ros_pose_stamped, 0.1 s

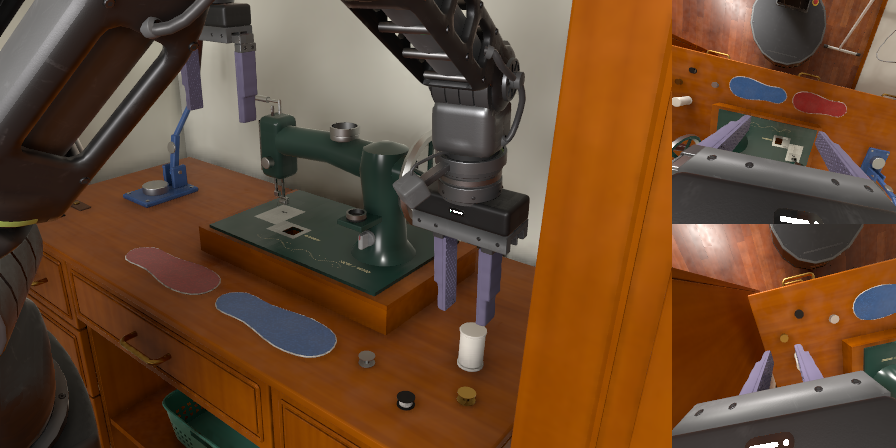R 515 -344 151, 11 1 -99, 0 100 1, 38. L 527 85 312, 0 0 -100, 0 100 0, 110. Camera -31 -630 515, 69 61 -40, 66 -75 -1
right_pose: {position: {x: 0.5151, y: -0.3444, z: 0.1514}, orientation: {x: 0.001, y: 0.998, z: 0.004, w: 0.058}}
right_gripper: {position: 0.0379}
left_pose: {position: {x: 0.5265, y: 0.0855, z: 0.3121}, orientation: {x: 0.000, y: -1.000, z: -0.001, w: 0.000}}
left_gripper: {position: 0.1100}

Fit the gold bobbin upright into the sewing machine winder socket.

right_pose: {position: {x: 0.5342, y: -0.3448, z: 0.1032}, orientation: {x: 0.000, y: 0.997, z: 0.001, w: 0.072}}
left_pose: {position: {x: 0.5265, y: 0.0858, z: 0.3120}, orientation: {x: 0.000, y: -1.000, z: 0.000, w: 0.000}}
